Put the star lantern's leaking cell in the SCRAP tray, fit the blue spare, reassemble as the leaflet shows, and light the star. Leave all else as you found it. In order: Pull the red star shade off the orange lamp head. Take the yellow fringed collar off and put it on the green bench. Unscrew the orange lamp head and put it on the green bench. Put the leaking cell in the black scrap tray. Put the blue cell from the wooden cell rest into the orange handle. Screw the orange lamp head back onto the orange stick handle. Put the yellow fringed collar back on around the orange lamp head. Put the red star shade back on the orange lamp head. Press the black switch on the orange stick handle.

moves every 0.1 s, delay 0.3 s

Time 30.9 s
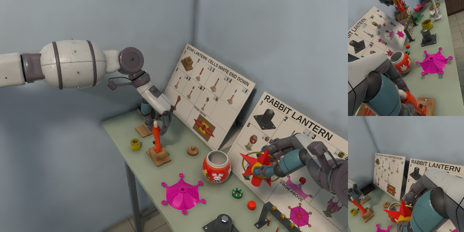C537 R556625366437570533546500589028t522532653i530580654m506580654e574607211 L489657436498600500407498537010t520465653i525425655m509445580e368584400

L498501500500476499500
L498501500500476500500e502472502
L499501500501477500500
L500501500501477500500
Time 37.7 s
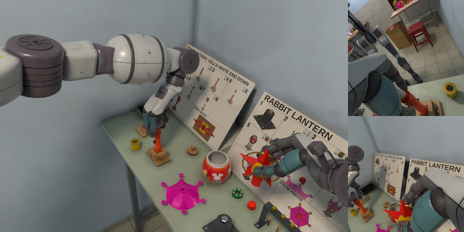C537 R556625366437570533546500589028t522532653i530580654m506580654e574607211 L489657436500600499559501581022t522471653i522413654m509446593e424574393

hold
Lt500499500i500501500
Lt500495500i501505500
Lt500492500i501508500
L500500501500499500500t499490500i501510500
Lt500499500i500501500m499500499
L500500500500497500500t501493498i501508498m500500497
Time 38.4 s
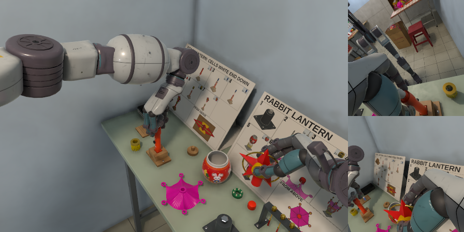C537 R556625366437570533546500589028t522532653i530580654m506580654e574607211 L489657436500600500559500581015t522467653i523417655m509446593e424574393

L500500500500487500500t502484495i503516495m500501496
L499500500500475500500t502479493i503520493m500500496e486501506
L499500500500463500500t502480494m500500496
L499500500500455499500t502479494i503521493m500500496
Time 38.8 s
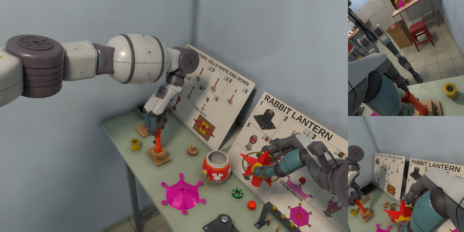C537 R556625366437570533546500589028t522532653i530580654m506580654e574607211 L489657436500600500553500585009t522463653i524421654m509446591e423575393

L499500500500451499500t503479494m500500496e445504516
L498499500500449499500m500500496
L499499500500449499500m500500496
L499500500500449498500e430501510
